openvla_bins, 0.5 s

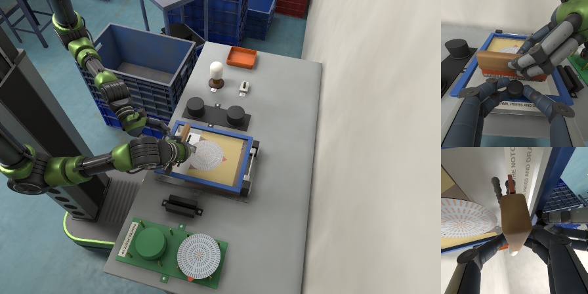R -136 -14 995, 0 -22 98, -96 -29 -6, 15, tips 0 -15 144, 12 17 146, -12 17 147. L -196 -26 1012, 83 46 31, -25 81 -53, 17, tips 0 20 145, 12 -16 146, -12 -12 146. Base. Camera 1761, 3 -54 -84

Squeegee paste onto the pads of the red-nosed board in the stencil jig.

134 131 130 128 128 128 1 128 127 129 128 127 127 128 128 127 128 128 128 128 128 128 4 128 128 128 128 128 128 128 128 128 128 128 128
